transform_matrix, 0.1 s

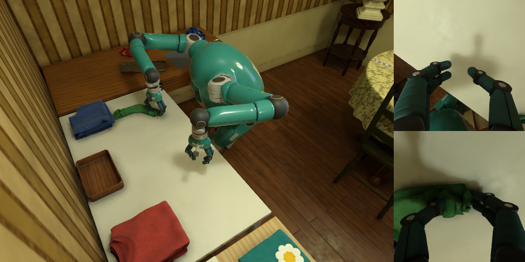R 398 35 18, 4 -5 -100, -73 68 -6, 50, tips 0 -34 145, 12 33 146, -12 33 146. L 285 500 102, 0 -1 -100, 85 -52 1, 30, tips 0 24 146, 12 -23 146, -12 -23 147. Base. Camera 492 1160 958, -20 -68 -71, -96 29 -1
right matrix: -0.683 -0.730 0.036 0.398 -0.731 0.681 -0.048 0.035 0.011 -0.059 -0.998 0.018; gripper: 0.050; thumb: 0.000 -0.034 0.145; index: 0.012 0.033 0.146; middle: -0.012 0.033 0.146
left matrix: 0.519 0.855 -0.001 0.285 0.855 -0.519 -0.013 0.500 -0.011 0.006 -1.000 0.102; gripper: 0.030; thumb: 0.000 0.024 0.146; index: 0.012 -0.023 0.146; middle: -0.012 -0.023 0.147
base: 0.000 0.000 0.000

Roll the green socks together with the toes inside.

right matrix: -0.683 -0.729 0.034 0.399 -0.730 0.682 -0.048 0.034 0.012 -0.058 -0.998 0.017; gripper: 0.047; thumb: 0.000 -0.030 0.145; index: 0.012 0.029 0.147; middle: -0.012 0.029 0.146
left matrix: 0.519 0.855 -0.002 0.285 0.855 -0.519 -0.013 0.500 -0.012 0.005 -1.000 0.102; thumb: 0.000 0.024 0.145
